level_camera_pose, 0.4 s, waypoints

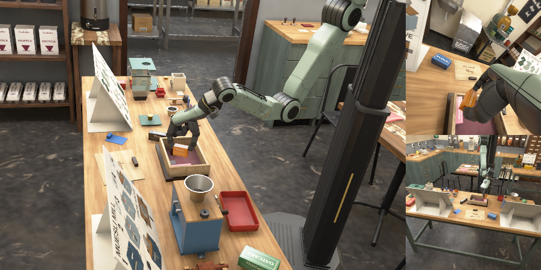R 3 750 1203, -1 100 -7, -98 1 20, 30, tips 20 22 149, 19 89 150, 8 53 77, -13 51 68. Base. Camera 883, 5 50 86, 99 -11 0
R501688551499600493402501520030t500500500i500500500m500500500r500500500 B500500500

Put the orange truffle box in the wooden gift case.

R496688589501600499403501477015t501515498i502485498
